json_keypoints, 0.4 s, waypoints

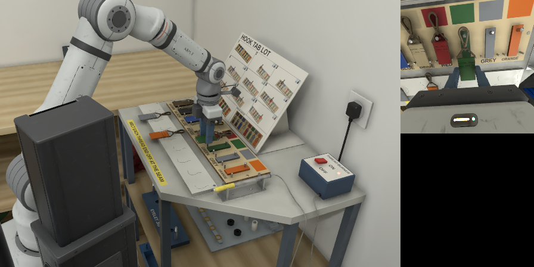R 46 -518 868, 0 2 -100, -94 35 0, 38. Base. Camera -694 226 1533, 61 -59 -53, -68 -73 3
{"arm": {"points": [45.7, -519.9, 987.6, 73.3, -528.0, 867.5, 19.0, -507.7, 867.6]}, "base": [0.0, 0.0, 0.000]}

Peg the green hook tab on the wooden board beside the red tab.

{"arm": {"points": [32.7, -551.1, 973.8, 55.5, -559.0, 853.7, 9.6, -542.2, 853.8]}}
